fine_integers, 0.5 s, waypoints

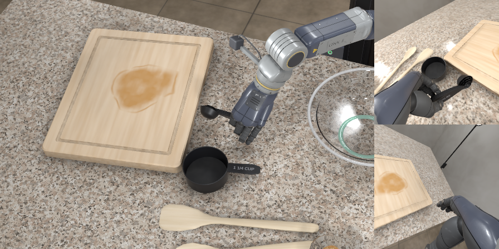R 592 2 256, 0 0 -100, 100 0 0, 96, tips 15 -12 123, 21 106 124, 4 106 125, -13 107 122, -28 104 102. L 582 485 96, -3 -38 -92, -81 -53 24, 8, tips 16 -39 124, 21 -62 126, 4 -60 126, -13 -86 122, -29 -93 108. Camera 905 1315 1264, -14 -59 -80, -93 36 -11
59208,196,25583,-22207,-22213,50,9600,1493,-1201,12307,2112,10563,12425,394,10632,12533,-1256,10667,12163,-2815,10435,10224,58229,48452,9598,24654,-12762,2193,763,1581,-3857,12411,2094,-6224,12643,384,-6015,12553,-1271,-8602,12181,-2861,-9268,10802

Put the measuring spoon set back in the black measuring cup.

59206,201,25596,-22207,-22212,25,9600,1492,-1200,12307,2113,10562,12425,393,10631,12533,-1256,10666,12164,-2815,10434,10224,59404,48191,10558,25321,-8845,2270,0,1546,-4143,12313,2053,-5948,12552,395,-5877,12518,-1274,-8582,12180,-2844,-9232,10851
